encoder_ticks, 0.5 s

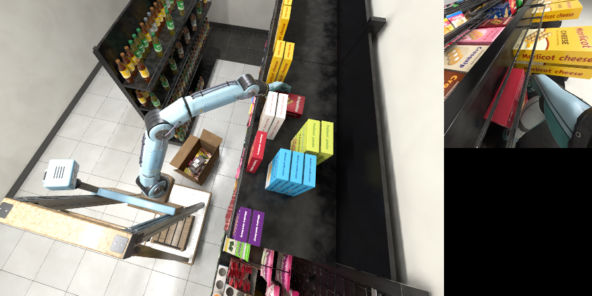R joints 29 23 -25 69 5 33 -56, 655 -632 1619, -15 -72 -67, 98 -20 0, 96, tips 13 -14 120, 21 109 122, 4 107 125, -12 105 122, -28 103 103. Torso joints 897. Camera 46 -499 2352, 38 10 -92, 24 -97 -1
2383,2312,1762,2831,2103,2421,1414,96,13,-14,120,21,109,122,4,107,125,-12,105,122,-28,103,103,897

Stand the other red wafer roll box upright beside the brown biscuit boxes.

2269,2354,1629,2801,2003,2460,1617,92,17,-12,121,21,104,123,4,101,126,-12,105,122,-28,104,102,896
